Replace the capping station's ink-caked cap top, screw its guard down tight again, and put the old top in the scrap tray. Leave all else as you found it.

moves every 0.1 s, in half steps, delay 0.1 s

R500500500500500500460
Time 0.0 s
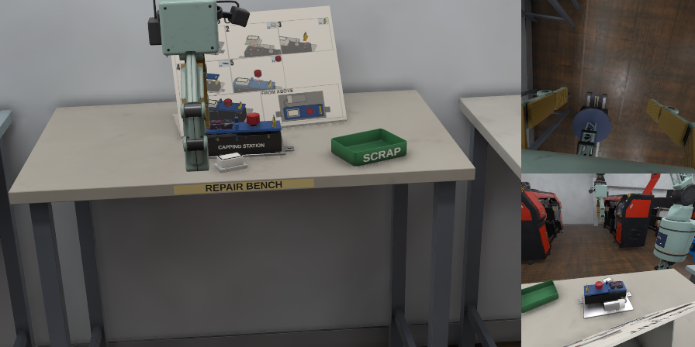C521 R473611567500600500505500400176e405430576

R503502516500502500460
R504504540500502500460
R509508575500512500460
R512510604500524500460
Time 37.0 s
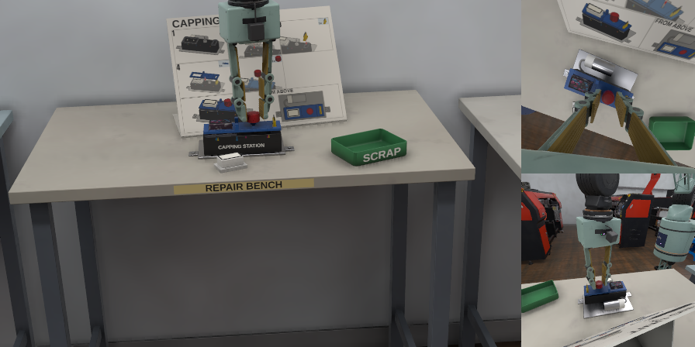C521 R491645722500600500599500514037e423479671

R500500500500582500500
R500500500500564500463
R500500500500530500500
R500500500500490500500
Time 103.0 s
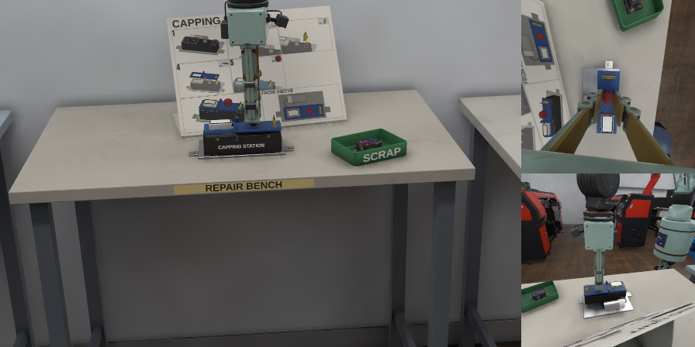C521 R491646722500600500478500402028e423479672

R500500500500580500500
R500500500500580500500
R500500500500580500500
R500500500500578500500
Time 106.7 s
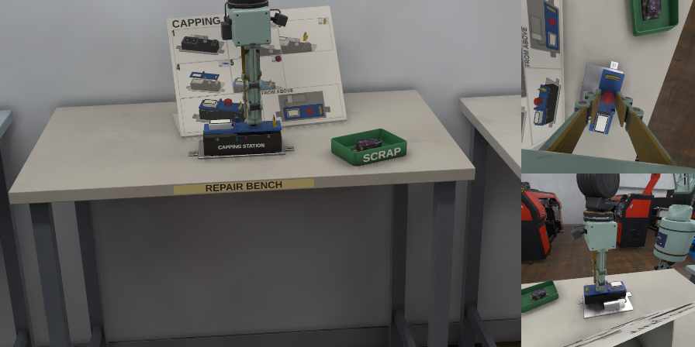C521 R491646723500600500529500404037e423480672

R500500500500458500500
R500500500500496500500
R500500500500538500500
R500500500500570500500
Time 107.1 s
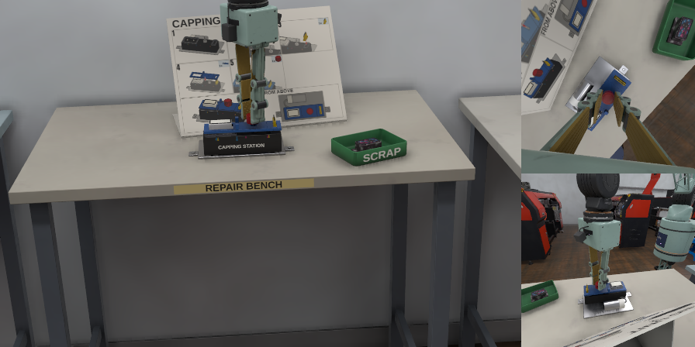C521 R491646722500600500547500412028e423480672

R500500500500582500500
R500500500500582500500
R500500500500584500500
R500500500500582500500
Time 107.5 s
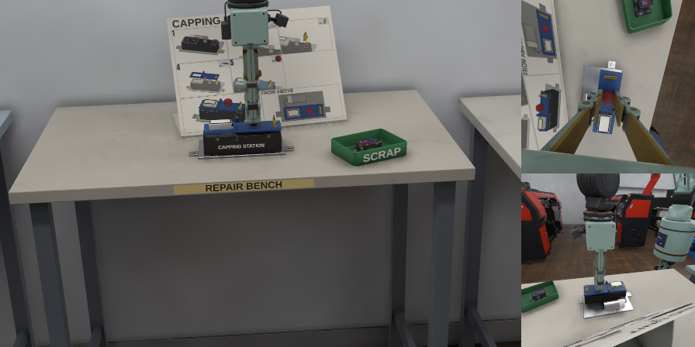C521 R491646723500600500488500401027e423480672

R500500500500582500500
R500500500500582500500
R500500500500582500500
R500500500500582500500
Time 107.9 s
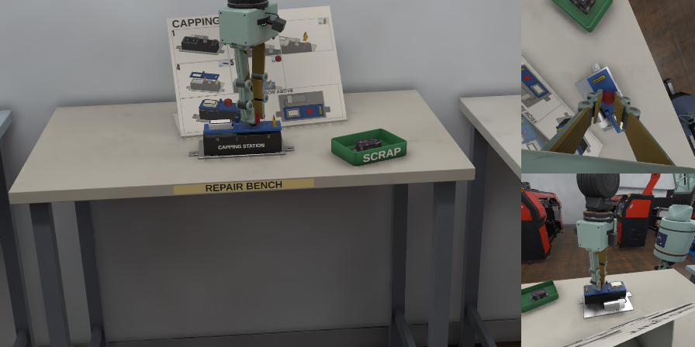C521 R491646723500600500432500426027e423480672

R500500500500582500500
R500500500500582500500
R500500500500582500500
R500500500500584500500
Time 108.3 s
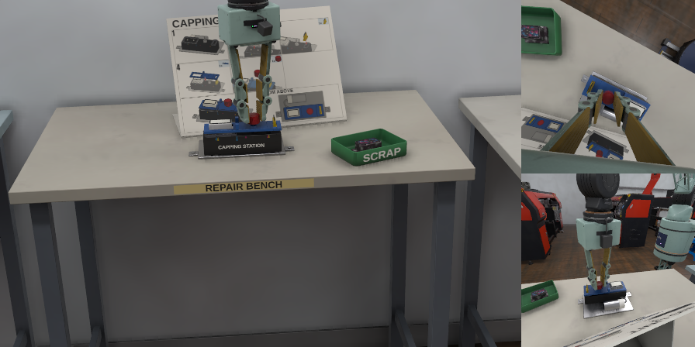C521 R491646723500600500402500479026e423480672

R500500500500584500500
R500500500500578500500
R500500500500550500500
R500500500500520500500
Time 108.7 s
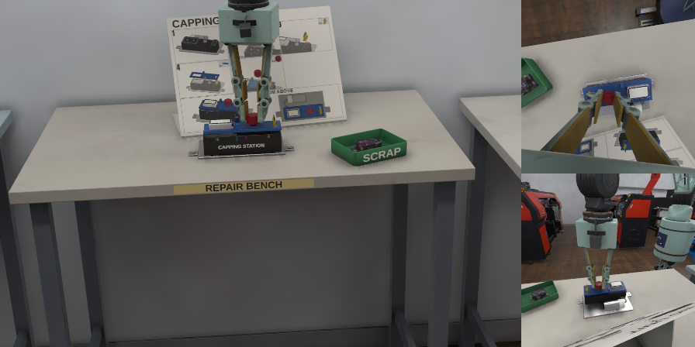C521 R491646723500600500406500535027e423480672

hold
hold
R500500500500506500513
hold
hold
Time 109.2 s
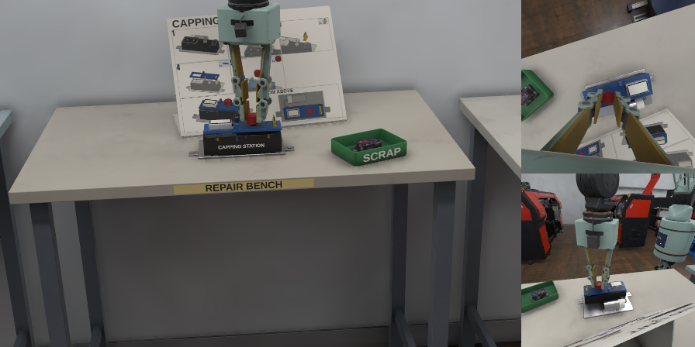C521 R491646723500600500407500537026e423480672

hold
hold
hold
R500496500
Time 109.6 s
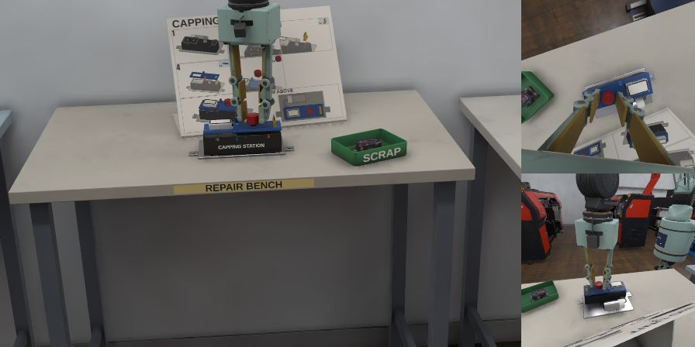C521 R491646723500600500408500539040e423480672

R500474500
R497446497500500500540
R484416487500500500540
R467404475500500500540
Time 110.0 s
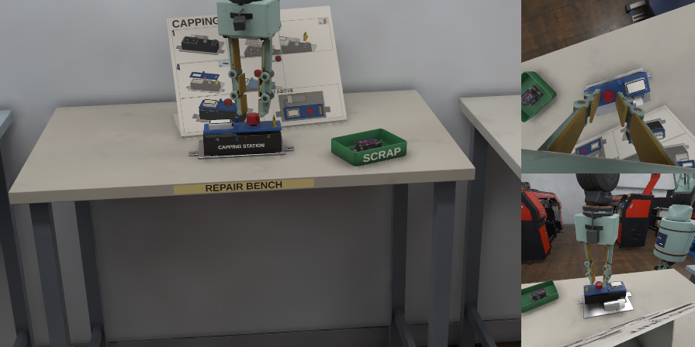C521 R491638722500600500408500539042e419472669

R449412463500500500540
R442432457499500503529
R454458465
R471476478
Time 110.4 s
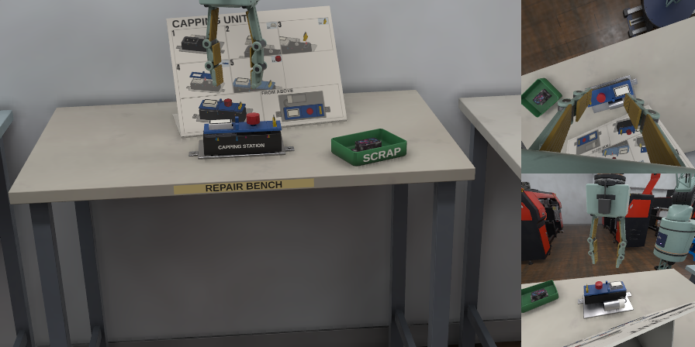C521 R480621714501600501408501539088e409455661

R484490489
R491496495
hold
hold
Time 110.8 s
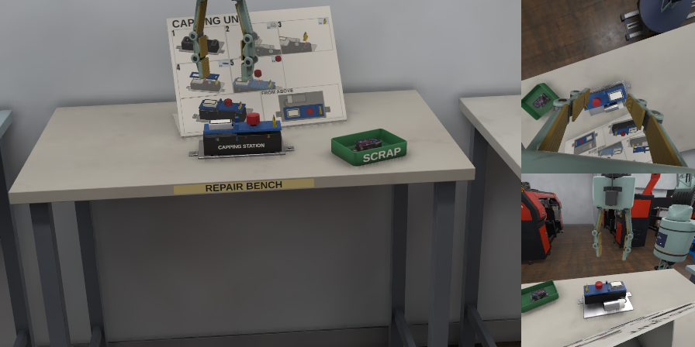C521 R477619712500600500408500539090e408453660

hold
hold
hold
hold
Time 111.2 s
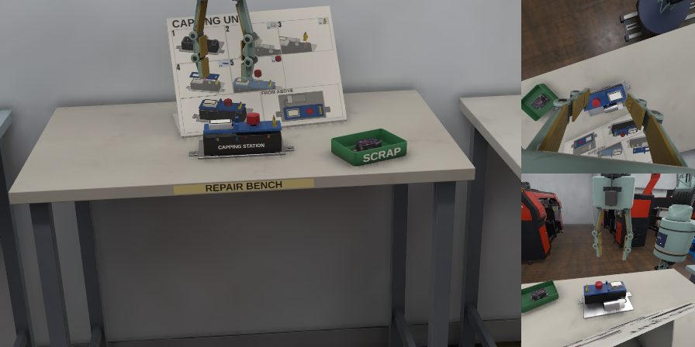C521 R477619712500600500408500539090e408454661

hold
hold
hold
hold
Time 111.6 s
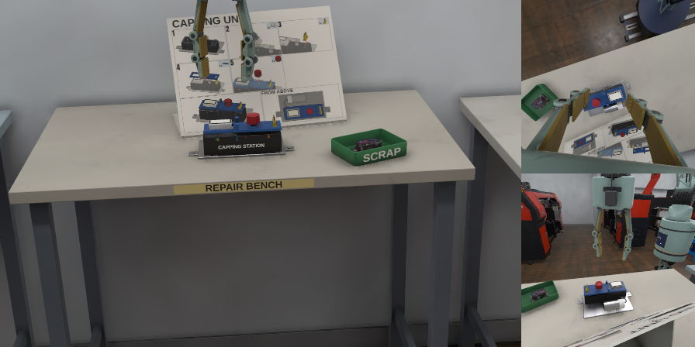C521 R477619712500600500408500539090e408454661

hold
hold
hold
hold
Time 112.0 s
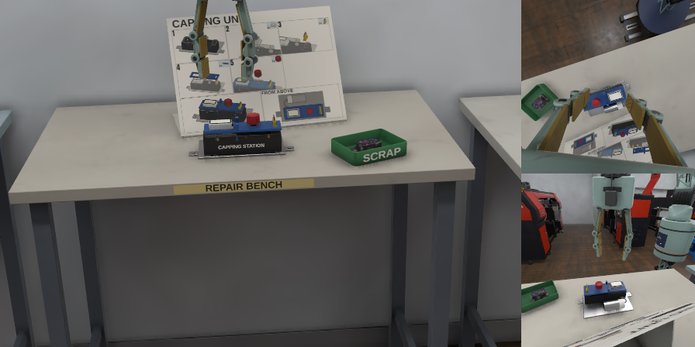C521 R477619712500600500408500539090e408454661

done
